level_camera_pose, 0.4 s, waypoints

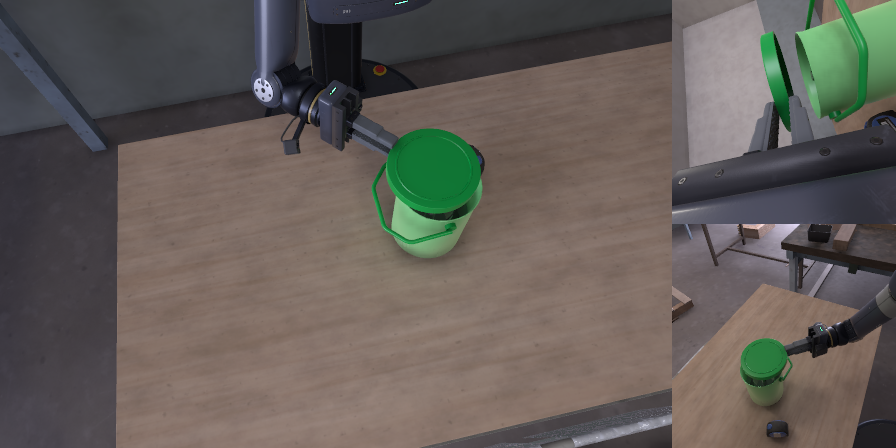R 63 598 434, 83 5 -56, -4 100 4, 15. Camera 807, -3 90 44, 100 3 0
R516650358583505444496600504015

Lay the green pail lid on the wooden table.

R477653365582511444491599507011
